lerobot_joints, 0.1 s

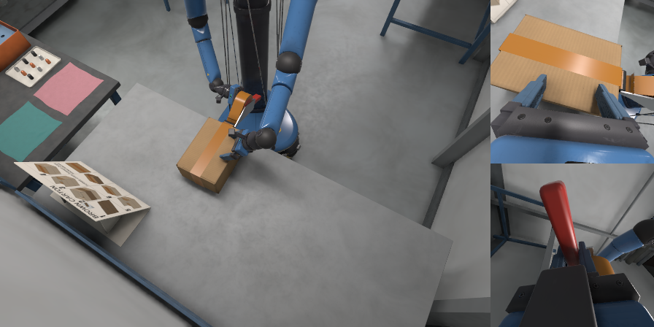R joints -17 -29 79 -43 55 -87, 289 -19 27, 62 78 9, -43 24 87, 26. L joints -18 41 49 46 -92 88, 575 -114 133, -26 -67 -70, -93 36 0, 94. Torso joints 731. Base. Camera 1181 2 1239, -43 -4 -90, 1 100 -5
{"right_j1.pos": -17.2, "right_j2.pos": -29.1, "right_j3.pos": 79.0, "right_j4.pos": -43.2, "right_j5.pos": 55.1, "right_j6.pos": -87.1, "right_grip.pos": 28, "left_j1.pos": -18.1, "left_j2.pos": 40.8, "left_j3.pos": 49.2, "left_j4.pos": 45.8, "left_j5.pos": -92.2, "left_j6.pos": 87.8, "left_grip.pos": 100, "t1.pos": 731.3, "forward.pos": 0.0, "left.pos": 0.0, "turn_left.pos": 0.0}

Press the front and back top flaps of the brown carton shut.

{"right_j1.pos": -15.4, "right_j2.pos": -26.0, "right_j3.pos": 72.6, "right_j4.pos": -43.8, "right_j5.pos": 58.7, "right_j6.pos": -89.8, "right_grip.pos": 0, "left_j1.pos": -18.2, "left_j2.pos": 40.7, "left_j3.pos": 49.0, "left_j4.pos": 45.6, "left_j5.pos": -91.8, "left_j6.pos": 87.7, "left_grip.pos": 100, "t1.pos": 731.3, "forward.pos": 0.1, "left.pos": 0.0, "turn_left.pos": 0.0}
